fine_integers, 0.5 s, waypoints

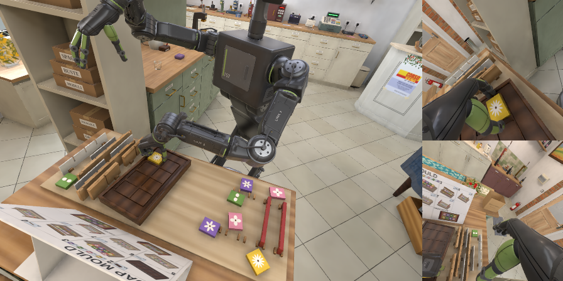R 579 -107 420, 0 0 -100, 100 0 0, 96, tips 15 -12 123, 21 106 124, 4 106 125, -13 107 122, -28 104 102. L 494 -14 60, -6 6 -100, -35 94 8, 60, tips 15 -9 125, 24 -84 125, 7 -84 126, -10 -39 65, -21 -39 59. Base. Camera 763 527 647, -56 -53 -64, -74 67 10
57871,-10689,41983,-22197,-22205,39,9600,1493,-1202,12307,2112,10563,12425,394,10632,12533,-1255,10667,12163,-2816,10435,10223,49385,-1448,5987,5484,-30466,-1061,6017,1537,-898,12457,2380,-8428,12538,686,-8403,12563,-959,-3938,6491,-2097,-3867,5897,0,0,0

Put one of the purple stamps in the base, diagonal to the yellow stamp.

57854,-10679,41994,-22202,-22210,53,9600,1492,-1200,12307,2113,10562,12425,393,10631,12533,-1256,10666,12164,-2816,10434,10224,45484,4197,8678,1467,-30968,-715,7012,1538,-400,12457,2379,-8929,12538,586,-8904,12563,-959,-4039,6585,-2108,-3880,5877,5,9,1
